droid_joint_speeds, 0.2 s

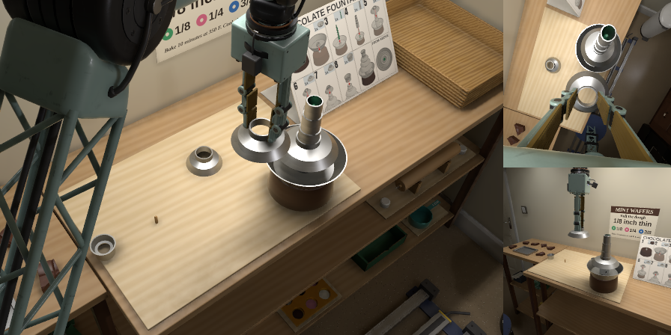R joints -12 34 88 0 59 12, 835 167 352, -2 0 -100, 0 -100 0, 52. Torso joints 224. Base. Camera 153 -297 1187, 52 37 -77, 62 -79 4

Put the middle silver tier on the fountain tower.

[0.10, 0.19, -0.68, 0.00, 0.49, -0.10, 0.76, 0.000, 0.000, 0.000, 0.00]
